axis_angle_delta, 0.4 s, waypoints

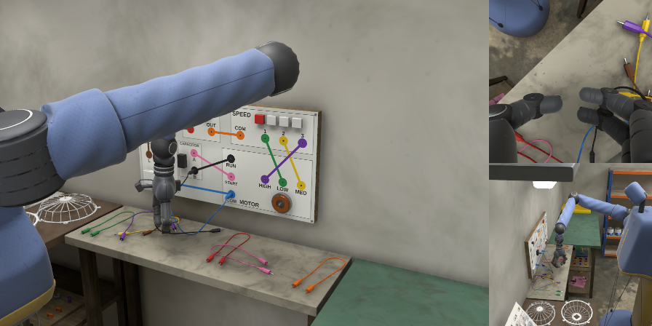R 677 -20 891, -1 6 -100, 69 72 3, 20, tips 0 -22 159, 15 21 160, -15 20 160. Base. Camera -398 -933 1526, 83 48 -29, 50 -87 -1

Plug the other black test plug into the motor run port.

position: -1.1 1.0 2.2; rotation: -0.30 -0.67 0.68 40.0; gripper: 2.1; index: 0.0 -0.1 0.0; middle: 0.0 0.0 0.0
base: 0.0 0.0 0.0
